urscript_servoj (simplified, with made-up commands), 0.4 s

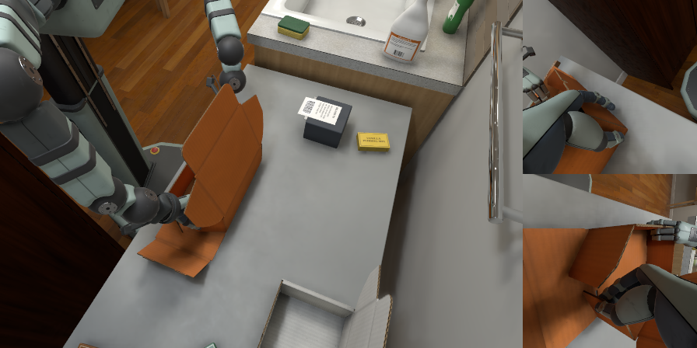R joints 115 56 -12 96 -24 -14 -155, 400 -426 45, 48 -23 -85, -1 96 -27, 0, tips 13 33 104, 17 43 105, 4 43 105, -10 42 102. L joints 74 -11 67 57 42 -23 -131, 376 -150 24, -2 7 -100, 46 89 5, 19, tips 9 -30 105, 23 -76 104, 3 -47 97, -10 -43 93. Torso joints 824. Base. Camera 593 -722 773, -7 53 -84, 99 13 0
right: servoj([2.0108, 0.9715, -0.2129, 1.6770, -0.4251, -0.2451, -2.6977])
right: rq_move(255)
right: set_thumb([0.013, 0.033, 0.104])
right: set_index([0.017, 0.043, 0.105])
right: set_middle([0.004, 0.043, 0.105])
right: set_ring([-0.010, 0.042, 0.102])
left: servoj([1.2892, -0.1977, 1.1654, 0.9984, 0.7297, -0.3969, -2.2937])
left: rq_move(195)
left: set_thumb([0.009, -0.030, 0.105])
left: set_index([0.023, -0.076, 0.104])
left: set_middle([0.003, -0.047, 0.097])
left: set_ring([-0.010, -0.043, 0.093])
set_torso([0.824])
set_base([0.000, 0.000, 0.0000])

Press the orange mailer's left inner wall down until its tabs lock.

right: servoj([1.9990, 0.9733, -0.2056, 1.6703, -0.4228, -0.2394, -2.6949])
right: set_thumb([0.017, 0.060, 0.089])
right: set_index([0.016, 0.026, 0.096])
right: set_middle([0.003, 0.038, 0.101])
right: set_ring([-0.009, 0.036, 0.099])
left: servoj([1.2404, -0.0937, 1.2030, 1.0480, 0.6228, -0.4459, -2.3527])
left: rq_move(241)
left: set_thumb([0.009, -0.037, 0.103])
left: set_index([0.022, -0.076, 0.104])
left: set_middle([0.003, -0.046, 0.096])
left: set_ring([-0.010, -0.041, 0.092])
